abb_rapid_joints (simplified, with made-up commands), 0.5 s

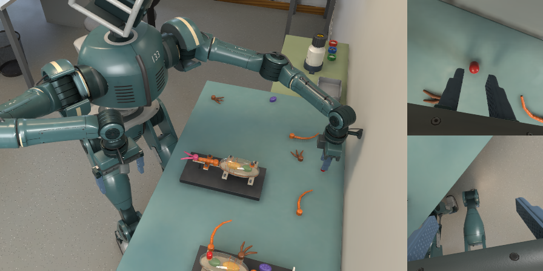R joints 126 55 -115 131 -72 82 -110, 329 -202 168, 0 -1 -100, 0 -100 1, 110. L joints 77 42 -75 49 79 -90 48, 584 410 43, -2 0 -100, 67 -74 -1, 32. Torso joints 356. Base. Camera 1000 -435 1014, -56 44 -71, 61 79 1
T_ROB_R: MoveAbsJ [125.6,55.2,-115.2,131.3,-72.0,81.8,-109.8], v10, fine, tool0;
T_ROB_R: g_MoveTo 110.0;
T_ROB_L: MoveAbsJ [77.4,42.0,-75.3,49.0,79.2,-89.8,47.9], v10, fine, tool0;
T_ROB_L: g_MoveTo 31.9;
Set_torso [356.4];
Set_base [0.0,0.0,0.0];

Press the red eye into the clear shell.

T_ROB_L: MoveAbsJ [77.1,41.6,-75.3,47.8,78.8,-89.0,47.2], v20, fine, tool0;
Set_base [-0.1,-0.1,0.0];
